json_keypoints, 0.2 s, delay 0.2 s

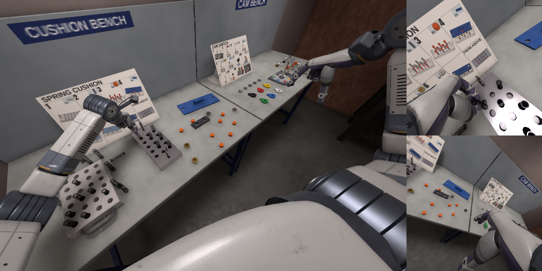R 353 -516 337, 0 0 -100, 100 0 0, 96, tips 15 -12 123, 23 106 124, 6 106 125, -10 41 66, -21 39 60. L 666 84 103, -14 -17 -98, -98 -9 16, 8, tips 15 -35 124, 23 -57 125, 6 -59 125, -11 -43 56, -22 -42 51. Base. Camera 121 -33 587, 59 -27 -76, -41 -91 0
{"right": {"points": [353.1, -516.3, 456.9, 294.9, -516.4, 337.0, 410.9, -516.4, 336.9], "thumb": [15.1, -12.3, 123.0], "index": [23.2, 105.5, 124.3], "middle": [5.9, 106.3, 125.3], "ring": [-10.4, 40.6, 66.5], "little": [-21.1, 38.5, 59.9]}, "left": {"points": [682.6, 104.4, 220.5, 652.3, 83.0, 105.6, 679.6, 85.5, 101.3], "thumb": [15.0, -35.4, 124.0], "index": [23.4, -57.1, 125.3], "middle": [5.8, -59.2, 125.0], "ring": [-10.5, -42.6, 55.8], "little": [-22.0, -42.2, 50.8]}, "base": [0.0, 0.0, 0.000]}

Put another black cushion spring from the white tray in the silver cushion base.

{"right": {"points": [352.4, -515.8, 457.4, 294.4, -515.8, 337.4, 410.4, -515.8, 337.4], "thumb": [14.9, -12.0, 123.1], "index": [23.1, 105.7, 124.2], "middle": [6.0, 106.3, 125.3], "ring": [-10.5, 40.9, 66.7], "little": [-20.7, 38.5, 59.7]}, "left": {"points": [690.4, 99.5, 213.3, 664.6, 77.7, 97.7, 684.2, 80.0, 94.6], "thumb": [16.2, -47.5, 119.9], "index": [21.9, -50.4, 123.0], "middle": [5.7, -52.2, 122.0], "ring": [-10.2, -42.5, 55.8], "little": [-21.5, -42.1, 50.8]}, "base": [0.0, 0.1, 0.000]}
